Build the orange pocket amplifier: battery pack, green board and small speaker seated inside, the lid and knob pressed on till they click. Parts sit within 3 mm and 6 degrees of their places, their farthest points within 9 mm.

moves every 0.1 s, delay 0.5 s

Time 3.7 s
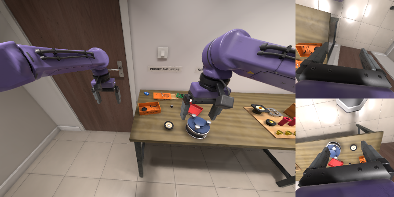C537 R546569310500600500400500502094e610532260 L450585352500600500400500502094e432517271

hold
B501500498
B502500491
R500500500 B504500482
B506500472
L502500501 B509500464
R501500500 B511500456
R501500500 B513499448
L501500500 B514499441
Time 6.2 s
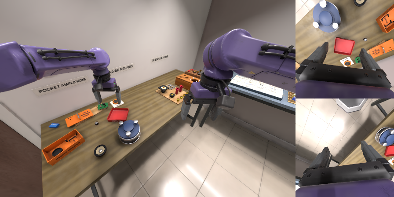C537 R546569310500600500400500502094e609532261 L451585352500600500400500502094e431517269

B510499457
B509499464
L498499499 B507499473
R498500500 B504499482
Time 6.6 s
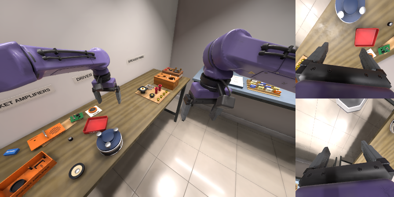C537 R546569310500600500400500502094e610532261 L451585352500600500400500502094e431517269

R498500501 L498500499 B502499491
B501499500
B502499509
B504500519
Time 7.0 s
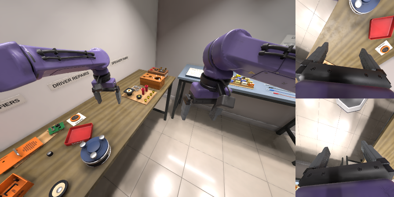C537 R546569310500600500400500502094e610532260 L451585352500600500400500502094e431517270

B506500528
R499500501 L499500501 B508500537
L498500500 B511500546
B513500554
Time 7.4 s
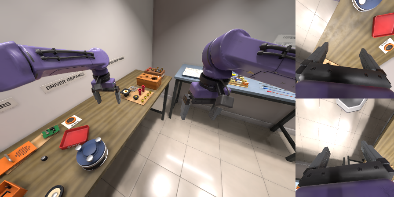C537 R546569310500600500400500502094e610532259 L450585352500600500400500502094e432517272

B514500561
R499500501 B515500567
R499500500 L499500500 B517501574
B518501580
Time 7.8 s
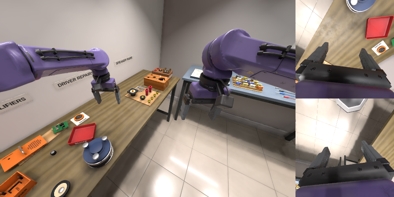C537 R546569310500600500400500502094e611532257 L450585352500600500400500502094e433517272

L498500500 B519501584
R498500500 B519501586
B520502589
B520502590
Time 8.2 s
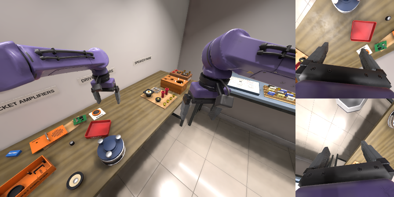C537 R546569310500600500400500502094e611532256 L450585352500600500400500502094e433517272

B521502590
B520502588
B520502587
L500500499 B519502583
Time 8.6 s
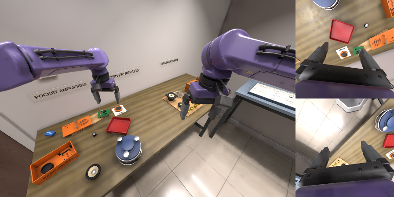C537 R545569310500600500400500502094e611532255 L450585352500600500400500502094e433517272

B518502579
B517501573
B516501567
B515501561
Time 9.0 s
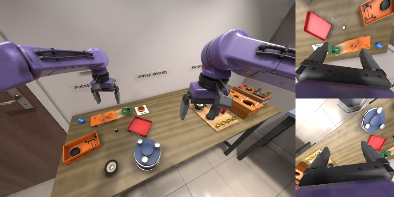C537 R545569310500600500400500502094e611532255 L450585352500600500400500502094e433517272

R501500499 L501500500 B513501555
B511501546
B508501537
B506501527
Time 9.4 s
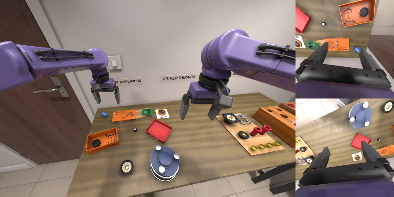C537 R545569310500600500400500502094e611532256 L450585352500600500400500502094e433517272

R502499499 L502499499 B505501518
B503501510
R502500500 L502499501
hold
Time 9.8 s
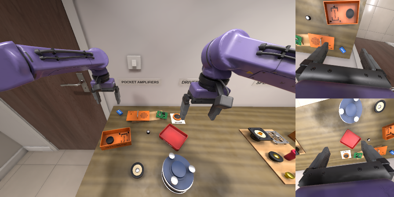C537 R546569310500600500400500502094e611532257 L450586352500600500400500502094e433517271

hold
hold
hold
B500500500
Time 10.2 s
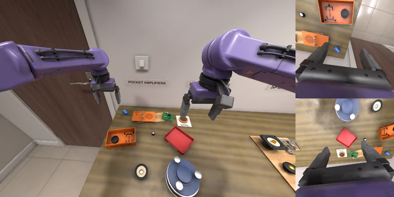C537 R546569310500600500400500502094e610532259 L450585352500600500400500502094e432517271

L500503500500498500500
L499509500499494500500e492504505
L497518501498488501500e484510511
L495527502497481501500e474516516
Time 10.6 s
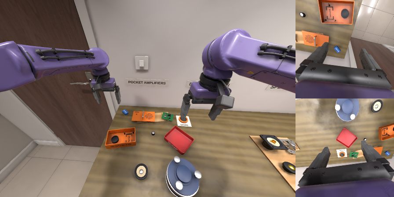C537 R546569310500600500400500502094e610532259 L450585352500600500400500502094e432517271

L493534504497475501500e469521519
L491537505498470501500e464525520
L490536507500468501500e463528519
L490532508502467501500e464529515
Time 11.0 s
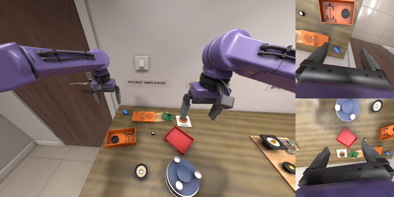C537 R546569310500600500400500502094e610532260 L450587352500600499400500498094e431517272

L489526509504470500500e468528511
L490520508504475500500e474523507
L493513506503482499500e482516504
Le490509502
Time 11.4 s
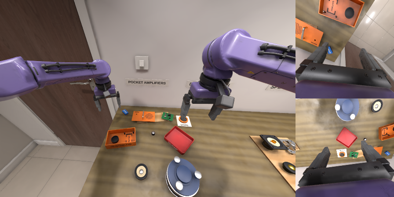C537 R546569310500600500400500502094e610532259 L448599354499600496405498468094e422524278

L499502501
hold
hold
hold
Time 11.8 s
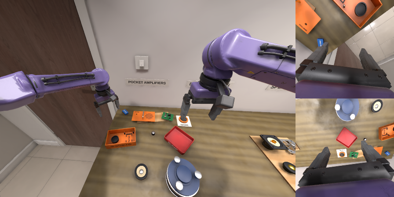C537 R546569310500600500400500502094e610532259 L444608357500600499422499437094e410533283

R499505507500501500500 L503501502
R498511516500502500460 L507502505500500500460
R497519530500503500460 L511504510500500500460
R496526542500505500462 L514506515500500500465
R495534552500507500500e484511534 L516507520
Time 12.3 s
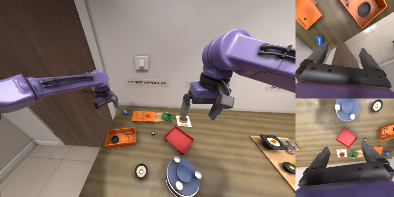C537 R546569310500600500400500502094e610532259 L443609357500600500425500433094e408536283

R494539559500508500500e481516539 L518508524
R494543563501509500500e477519541 L520511528
R494545564501510500500e473520540 L520515531
R494547564501511500500e470522539 L519520532
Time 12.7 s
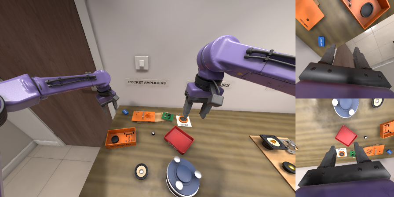C537 R545573317500600500400500505041e609533263 L446609359500600500426500433048e410536285

R493548562501511500500e468526538 L516525530
R493550560501511500500 L512528525
R494552556501510500500 L508528520
R495551546502508500500 L504524516
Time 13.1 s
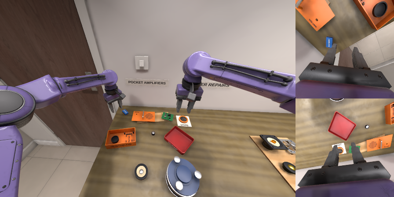C537 R543587337500600499401500515039e602537275 L452613368500600500426500433048e417540292

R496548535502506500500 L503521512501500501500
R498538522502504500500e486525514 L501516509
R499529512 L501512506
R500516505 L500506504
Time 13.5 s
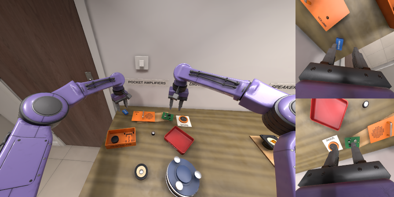C537 R541604359500600498404501528039e591546289 L458621378500600499426500433048e428551300

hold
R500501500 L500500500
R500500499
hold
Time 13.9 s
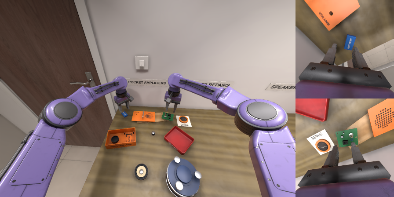C537 R540619370500600499406501534039e581556297 L459629382500600500426500433048e433558303

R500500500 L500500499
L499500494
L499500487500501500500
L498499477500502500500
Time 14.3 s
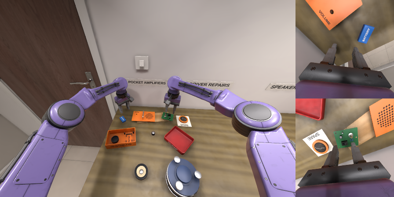C537 R540622371500600500406500535039e580558298 L459630383500600500426500433048e434560304

L498500469499504499500e472475486
L498500463499505499500e470474484
L498500463500505499500e472477484
L498500469500503500500
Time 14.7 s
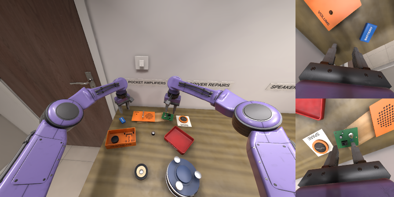C537 R540623371500600500406500535039e580558298 L459630382499600500426500433048e434559303

L499502476500502500500
L500504486
L500507494499501500500
L499508499
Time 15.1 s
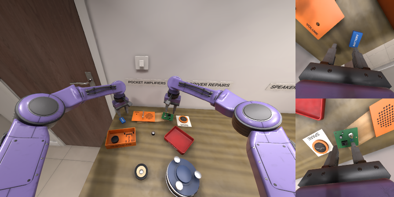C537 R540623371500600500406500535039e581558298 L458630371500600500422500437048e425551299

L499510500
L500509500
L500507500
hold
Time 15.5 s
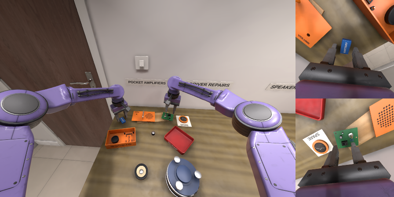C537 R540622371500600500406500535039e580558298 L458631363500600501421501439048e419545295

L500501500
hold
L500500500500500500473
hold
